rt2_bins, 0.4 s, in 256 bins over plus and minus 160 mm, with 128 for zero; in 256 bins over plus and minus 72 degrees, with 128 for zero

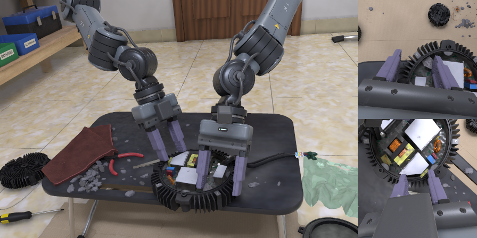R 563 68 319, 27 31 -91, 74 -67 -1, 40. L 667 181 311, 54 -14 -83, -23 -97 1, 61. Camera 1159 237 726, -86 -21 -47, -18 98 -11

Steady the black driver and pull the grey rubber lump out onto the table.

0 128 128 128 128 128 128 145 128 128 132 128 128 128 91
